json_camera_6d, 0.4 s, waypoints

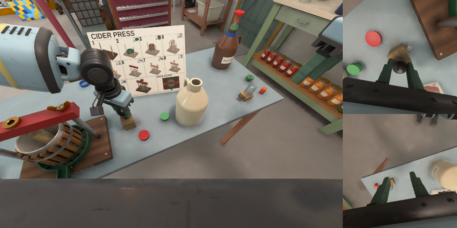R 347 -97 305, 0 56 83, -95 25 -17, 46. L -190 -3 477, -1 55 83, -93 -30 19, 31. Base. Head 0 56. Camera 1249, 0 -56 -83
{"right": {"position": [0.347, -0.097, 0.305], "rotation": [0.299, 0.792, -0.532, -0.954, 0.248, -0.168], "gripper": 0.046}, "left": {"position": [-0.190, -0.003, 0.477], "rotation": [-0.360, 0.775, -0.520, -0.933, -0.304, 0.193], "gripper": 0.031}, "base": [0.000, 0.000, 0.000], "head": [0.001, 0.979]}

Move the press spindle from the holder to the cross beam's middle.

{"right": {"position": [0.347, -0.097, 0.304], "rotation": [0.299, 0.792, -0.532, -0.954, 0.247, -0.168], "gripper": 0.046}, "left": {"position": [-0.191, -0.037, 0.427], "rotation": [-0.328, 0.785, -0.525, -0.945, -0.277, 0.174], "gripper": 0.000}, "base": [0.000, 0.000, 0.000], "head": [-0.001, 0.979]}
